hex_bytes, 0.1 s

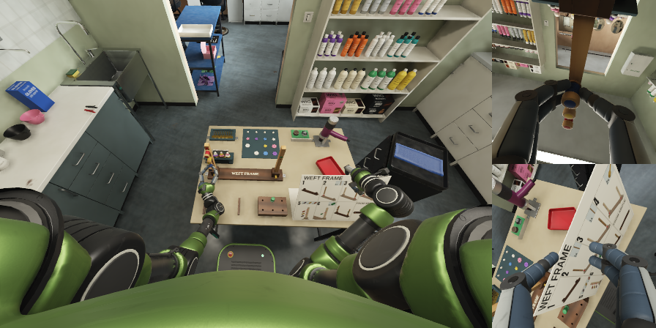R 452 634 302, 29 86 41, 46 25 -85, 45, tips 0 -32 145, 12 31 147, -12 30 147. L -200 800 455, 14 -29 95, -99 2 16, 11, tips 0 14 144, 12 -13 145, -12 -14 145. Base. Camera 955, 0 86 51, 100 0 0

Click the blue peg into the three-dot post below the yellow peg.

800800800800800800A4080080080080080080080080080081480983E800800800FFF8007E47EE8008107F78008107FD800800800
